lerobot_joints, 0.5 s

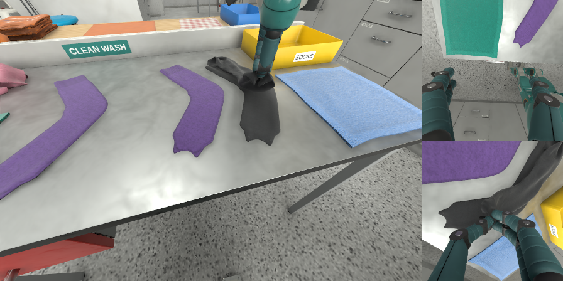R joints 88 60 -86 117 70 -80 109, 449 -198 900, 25 -15 -96, 82 -49 29, 0, tips 0 -6 146, 12 6 147, -12 6 147. L joints -12 103 36 120 -71 97 -56, 293 414 1069, 0 0 -100, 0 -100 0, 126, tips 0 75 145, 12 -74 147, -12 -74 147. Torso joints 483. Base. Head -15 50. Camera 183 -20 1034, 62 -17 -77, -26 -97 0
{"right_j1.pos": 87.6, "right_j2.pos": 60.3, "right_j3.pos": -86.3, "right_j4.pos": 116.5, "right_j5.pos": 70.0, "right_j6.pos": -79.5, "right_j7.pos": 109.3, "right_grip.pos": 0, "right_thumb_x.pos": 0.0, "right_thumb_y.pos": -6.0, "right_thumb_z.pos": 146.0, "right_index_x.pos": 11.5, "right_index_y.pos": 6.5, "right_index_z.pos": 146.9, "right_middle_x.pos": -11.5, "right_middle_y.pos": 6.1, "right_middle_z.pos": 146.6, "left_j1.pos": -12.2, "left_j2.pos": 102.5, "left_j3.pos": 36.0, "left_j4.pos": 120.3, "left_j5.pos": -71.0, "left_j6.pos": 96.9, "left_j7.pos": -55.9, "left_grip.pos": 100, "left_thumb_x.pos": 0.0, "left_thumb_y.pos": 75.1, "left_thumb_z.pos": 145.4, "left_index_x.pos": 11.5, "left_index_y.pos": -74.1, "left_index_z.pos": 146.5, "left_middle_x.pos": -11.5, "left_middle_y.pos": -74.1, "left_middle_z.pos": 146.5, "t1.pos": 483.1, "forward.pos": 0.0, "left.pos": 0.0, "turn_left.pos": 0.0, "pan.pos": -14.9, "tilt.pos": 50.0}

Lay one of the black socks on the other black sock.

{"right_j1.pos": 84.3, "right_j2.pos": 59.4, "right_j3.pos": -87.9, "right_j4.pos": 119.4, "right_j5.pos": 70.9, "right_j6.pos": -76.2, "right_j7.pos": 110.5, "right_grip.pos": 0, "right_thumb_x.pos": 0.0, "right_thumb_y.pos": 12.3, "right_thumb_z.pos": 136.5, "right_index_x.pos": 11.5, "right_index_y.pos": -7.5, "right_index_z.pos": 140.1, "right_middle_x.pos": -11.5, "right_middle_y.pos": -6.1, "right_middle_z.pos": 141.0, "left_j1.pos": -12.3, "left_j2.pos": 102.6, "left_j3.pos": 35.9, "left_j4.pos": 120.3, "left_j5.pos": -71.0, "left_j6.pos": 96.8, "left_j7.pos": -55.9, "left_grip.pos": 100, "left_thumb_x.pos": 0.0, "left_thumb_y.pos": 75.1, "left_thumb_z.pos": 145.4, "left_index_x.pos": 11.5, "left_index_y.pos": -74.1, "left_index_z.pos": 146.5, "left_middle_x.pos": -11.5, "left_middle_y.pos": -74.1, "left_middle_z.pos": 146.5, "t1.pos": 483.2, "forward.pos": -0.1, "left.pos": -0.2, "turn_left.pos": 0.0, "pan.pos": -14.9, "tilt.pos": 49.9}
